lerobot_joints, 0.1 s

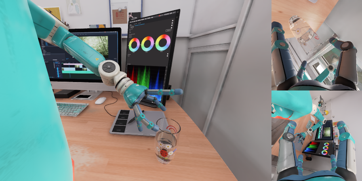R joints 78 36 -7 96 -51 90 -132, 338 -81 587, -38 86 -34, 79 49 37, 126, tips 0 -73 123, 72 0 123, 0 72 123, -72 0 123. L joints 51 90 -84 136 -61 3 34, 337 205 152, 33 -78 -53, 92 39 -1, 88, tips 0 51 123, 96 0 109, 0 -51 123, -94 0 110. Torso joints 424. Camera 136 72 318, 60 73 -34, 77 -63 0
{"right_j1.pos": 78.3, "right_j2.pos": 35.9, "right_j3.pos": -6.8, "right_j4.pos": 96.3, "right_j5.pos": -51.4, "right_j6.pos": 89.7, "right_j7.pos": -132.3, "right_grip.pos": 100, "right_thumb_x.pos": 0.0, "right_thumb_y.pos": -72.5, "right_thumb_z.pos": 123.2, "right_index_x.pos": 72.4, "right_index_y.pos": 0.0, "right_index_z.pos": 123.3, "right_middle_x.pos": 0.0, "right_middle_y.pos": 72.4, "right_middle_z.pos": 123.3, "right_ring_x.pos": -72.4, "right_ring_y.pos": 0.0, "right_ring_z.pos": 123.3, "left_j1.pos": 50.5, "left_j2.pos": 89.9, "left_j3.pos": -84.5, "left_j4.pos": 135.6, "left_j5.pos": -60.9, "left_j6.pos": 3.4, "left_j7.pos": 34.4, "left_grip.pos": 70, "left_thumb_x.pos": 0.0, "left_thumb_y.pos": 50.6, "left_thumb_z.pos": 123.1, "left_index_x.pos": 96.0, "left_index_y.pos": 0.0, "left_index_z.pos": 108.7, "left_middle_x.pos": 0.0, "left_middle_y.pos": -50.7, "left_middle_z.pos": 123.3, "left_ring_x.pos": -94.5, "left_ring_y.pos": 0.0, "left_ring_z.pos": 110.1, "t1.pos": 424.5}

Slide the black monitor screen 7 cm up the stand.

{"right_j1.pos": 78.3, "right_j2.pos": 35.9, "right_j3.pos": -6.9, "right_j4.pos": 96.3, "right_j5.pos": -51.5, "right_j6.pos": 89.7, "right_j7.pos": -132.3, "right_grip.pos": 100, "right_thumb_x.pos": 0.0, "right_thumb_y.pos": -72.5, "right_thumb_z.pos": 123.2, "right_index_x.pos": 72.3, "right_index_y.pos": 0.0, "right_index_z.pos": 123.3, "right_middle_x.pos": 0.0, "right_middle_y.pos": 72.3, "right_middle_z.pos": 123.3, "right_ring_x.pos": -72.3, "right_ring_y.pos": 0.0, "right_ring_z.pos": 123.3, "left_j1.pos": 38.2, "left_j2.pos": 90.0, "left_j3.pos": -72.1, "left_j4.pos": 136.0, "left_j5.pos": -58.4, "left_j6.pos": 2.1, "left_j7.pos": 31.4, "left_grip.pos": 70, "left_thumb_x.pos": 0.0, "left_thumb_y.pos": 50.9, "left_thumb_z.pos": 123.1, "left_index_x.pos": 95.5, "left_index_y.pos": 0.0, "left_index_z.pos": 108.4, "left_middle_x.pos": 0.0, "left_middle_y.pos": -50.9, "left_middle_z.pos": 123.4, "left_ring_x.pos": -96.4, "left_ring_y.pos": 0.0, "left_ring_z.pos": 108.3, "t1.pos": 424.5}
